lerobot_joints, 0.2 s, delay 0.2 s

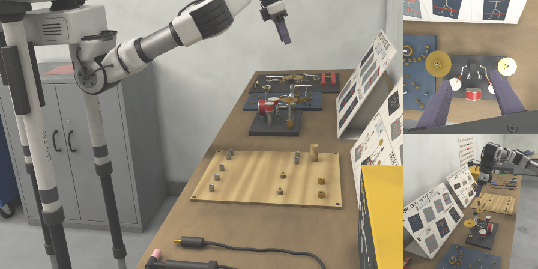R joints 8 111 -78 85 94 -95 -116, 722 347 282, 30 8 -95, 26 -96 0, 52. Torso joints 653. Base. Camera 854 -1147 521, -26 90 -34, 97 25 -8
{"j1.pos": 7.9, "j2.pos": 111.0, "j3.pos": -77.9, "j4.pos": 85.3, "j5.pos": 94.0, "j6.pos": -95.4, "j7.pos": -115.9, "grip.pos": 47, "t1.pos": 653.3, "forward.pos": 0.0, "left.pos": 0.0, "turn_left.pos": 0.0}

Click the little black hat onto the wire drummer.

{"done": true}
